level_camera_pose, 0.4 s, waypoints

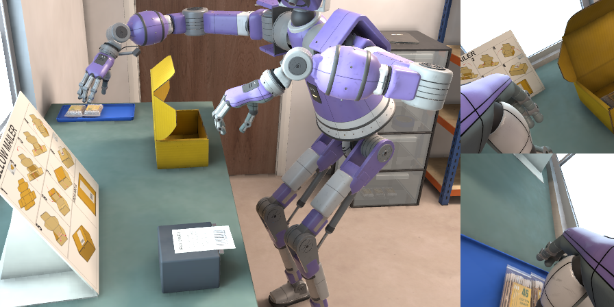R -436 591 1649, -28 96 3, -26 -5 -96, 94, tips 15 -8 124, 21 102 126, 4 101 126, -13 102 121. L 18 486 1158, -19 97 15, 98 18 12, 35, tips 15 -22 124, 21 -71 125, 4 -72 125, -13 -72 122. Base. Camera 1480, 1 44 90, 100 -2 0
R391648662472596503474495404094t500500500i500500500m500500500r500500500 L505621539481597515598518512035t500500500i500500500m500500500r500500500 B500500500

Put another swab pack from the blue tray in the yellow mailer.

R388647663466594498507500400094 L505622539481597515598517512034t500499500
